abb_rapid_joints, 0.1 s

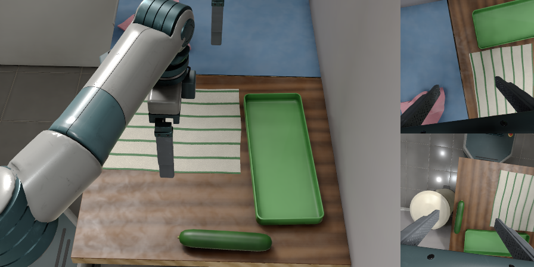R joints 116 33 -93 97 -67 98 -115, 581 -157 1101, 0 0 -100, 0 100 0, 128. L joints 102 44 -90 88 99 -98 45, 658 299 998, 0 0 -100, 0 -100 0, 128. Torso joints 621. Base. Camera 653 -767 1865, -2 63 -77, 100 4 1
T_ROB_R: MoveAbsJ [116.4,33.0,-93.4,96.9,-66.8,98.1,-115.0], vmax, fine, tool0;
T_ROB_R: g_MoveTo 128.0;
T_ROB_L: MoveAbsJ [102.2,43.6,-90.4,88.0,98.5,-98.2,45.0], vmax, fine, tool0;
T_ROB_L: g_MoveTo 128.0;
Set_torso [620.5];
Set_base [0.0,0.0,0.0];

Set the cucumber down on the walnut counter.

T_ROB_R: MoveAbsJ [115.6,33.1,-93.7,96.9,-67.5,97.6,-115.3], vmax, fine, tool0;
T_ROB_R: g_MoveTo 125.0;
T_ROB_L: MoveAbsJ [102.2,44.5,-90.4,89.5,98.6,-98.0,48.1], vmax, fine, tool0;
T_ROB_L: g_MoveTo 124.0;
Set_base [0.1,0.0,0.0];
